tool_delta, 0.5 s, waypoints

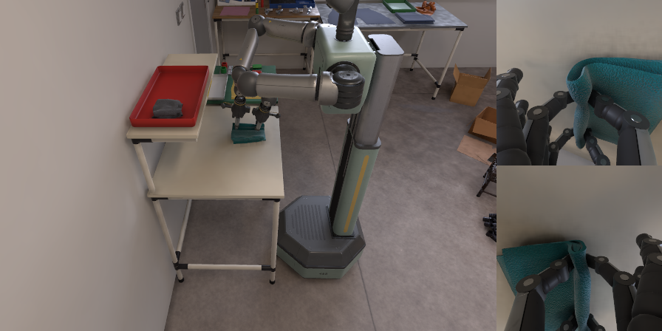R -86 1002 1437, -15 98 10, 4 -10 99, 4, tips 0 -12 144, 23 78 145, 0 10 146, -23 84 143. L 24 1003 1435, -25 91 34, -13 32 -94, 5, tips 0 18 143, 23 -77 145, 0 -5 146, -23 -77 145. Base. Camera 1039, -2 67 74, 100 2 0

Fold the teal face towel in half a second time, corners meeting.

R501497496500500500496t500524487i500500500m500464477r500506496 L500501497501500500495t500479491i500499500m500533478r500499500 B499499500
